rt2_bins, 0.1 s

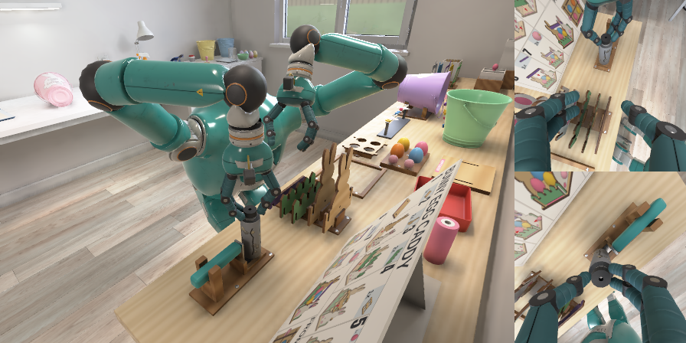R 500 -247 918, 0 0 -100, -45 -89 0, 24, tips 0 -21 145, 12 20 147, -12 20 147. L 412 -89 989, 28 -42 -86, -86 -51 -3, 59, tips 0 39 145, 12 -37 146, -12 -37 146. Base. Camera 883 -472 1261, -73 46 -50, 55 84 -3

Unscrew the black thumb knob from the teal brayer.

0 128 128 128 128 128 127 216 128 127 127 128 128 128 128 128 128 128 128 128 128 128 128 135 128 128 128 128 128 128 128 128 128 128 128 128
